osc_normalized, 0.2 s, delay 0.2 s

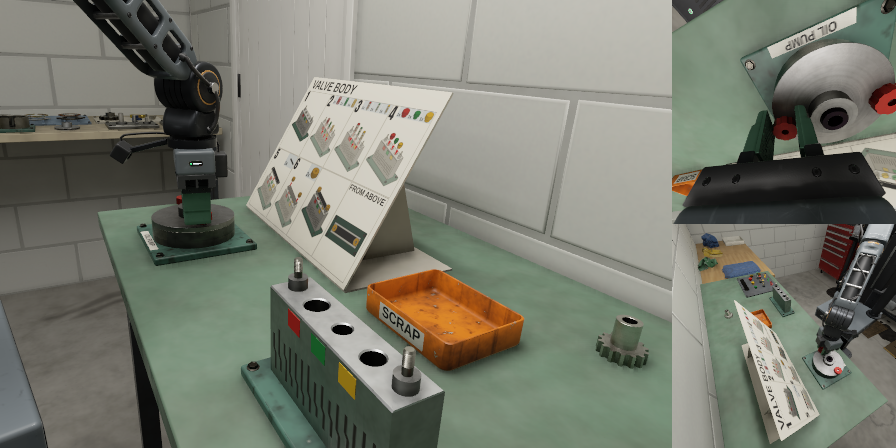R 443 174 67, 0 -1 -100, 34 94 -1, 28. Camera 154 -492 297, 62 72 -33, 77 -64 4

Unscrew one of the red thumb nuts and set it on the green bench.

[0.003, -0.023, 0.000, 0.002, 0.014, 0.719, 0.53]
